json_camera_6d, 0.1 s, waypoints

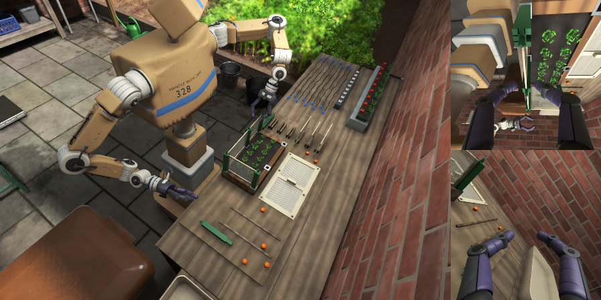R -131 189 907, 94 30 -18, -18 -2 -98, 38, tips 0 -28 146, 0 27 147. L 167 -173 1194, -36 82 44, 81 52 -29, 28, tips 0 23 146, 0 -22 147. Base. Camera 1073, 4 -61 -79
{"right": {"position": [-0.131, 0.189, 0.907], "rotation": [0.301, -0.953, -0.034, -0.183, -0.023, -0.983], "gripper": 0.038, "thumb": [0.000, -0.028, 0.146], "index": [0.000, 0.027, 0.147]}, "left": {"position": [0.167, -0.173, 1.194], "rotation": [0.464, -0.253, 0.849, 0.807, 0.516, -0.288], "gripper": 0.028, "thumb": [0.000, 0.023, 0.146], "index": [0.000, -0.022, 0.147]}, "base": [0.000, 0.000, 0.000]}

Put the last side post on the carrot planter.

{"right": {"position": [-0.131, 0.189, 0.907], "rotation": [0.303, -0.952, -0.042, -0.181, -0.014, -0.983], "gripper": 0.039, "thumb": [0.000, -0.029, 0.146], "index": [0.000, 0.027, 0.147]}, "left": {"position": [0.175, -0.199, 1.177], "rotation": [0.416, -0.302, 0.858, 0.838, 0.493, -0.233], "gripper": 0.028, "thumb": [0.000, 0.023, 0.146], "index": [0.000, -0.022, 0.147]}, "base": [0.000, 0.000, 0.000]}
